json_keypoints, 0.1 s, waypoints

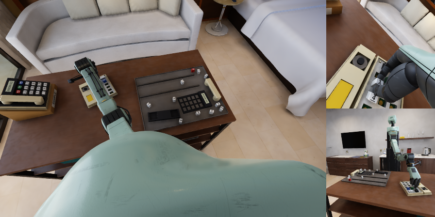R 794 193 840, -11 -1 -99, 98 16 -11, 4, tips 19 39 148, 21 72 150, 8 54 76, -13 52 67. Base. Head -20 60. Camera 92 -23 1567, 46 -17 -87, -35 -94 0
{"arm": {"points": [807.4, 194.6, 959.0, 782.1, 191.2, 841.2, 805.9, 195.2, 838.4], "thumb": [19.4, 39.4, 148.3], "index": [21.3, 72.0, 149.8], "middle": [8.1, 53.6, 76.3], "ring": [-13.4, 51.8, 67.2]}, "base": [0.0, 0.0, 0.000], "head": [-0.353, 1.055]}

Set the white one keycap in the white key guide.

{"arm": {"points": [808.1, 193.7, 962.9, 780.5, 191.0, 845.3, 807.7, 195.6, 842.1], "thumb": [19.4, 36.4, 148.3], "index": [20.3, 75.3, 149.9], "middle": [8.1, 52.7, 76.8], "ring": [-13.4, 51.8, 67.1]}, "base": [0.0, 0.0, 0.001], "head": [-0.348, 1.055]}
